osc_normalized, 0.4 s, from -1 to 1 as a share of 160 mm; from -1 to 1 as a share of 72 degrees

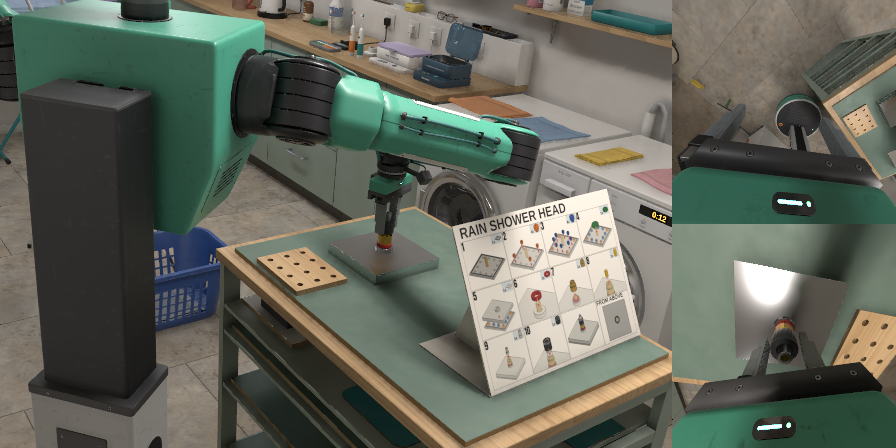R 574 -312 101, -1 0 -100, -94 34 1, 44. L 610 294 406, 0 0 -100, 0 -100 0, 110. Base. Camera -1071 -595 837, 89 22 -41, 27 -96 7

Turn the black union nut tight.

[-0.010, 0.005, 0.003, 0.001, 0.001, 0.642, 0.20, 0.000, 0.000, 0.000, 0.000, 0.000, 0.000, -1.00, 0.000, 0.000, 0.000]
